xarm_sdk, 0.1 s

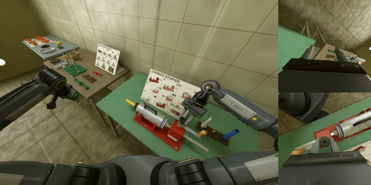R 318 -265 224, -24 36 -90, 84 55 -1, 35. L 436 393 292, 33 29 -90, 12 93 35, 72. Base. Head -2 46. Camera 52 -3 731, 69 -2 -72, -3 -100 0
right.set_servo_cartesian([318.4, -264.6, 223.7, -179.5, -25.6, 123.0])
right.set_gripper_position(268)
left.set_servo_cartesian([436.5, 393.4, 292.0, 158.8, 15.6, 166.9])
left.set_gripper_position(558)
base.move(0.0, 0.0, 0.0)
head.move(-1.8, 46.0)

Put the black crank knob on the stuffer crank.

right.set_servo_cartesian([317.4, -265.5, 218.2, -179.7, -25.5, 122.8])
right.set_gripper_position(192)
left.set_servo_cartesian([436.4, 393.4, 292.0, 158.8, 15.6, 166.9])
base.move(-0.1, -0.1, 0.0)
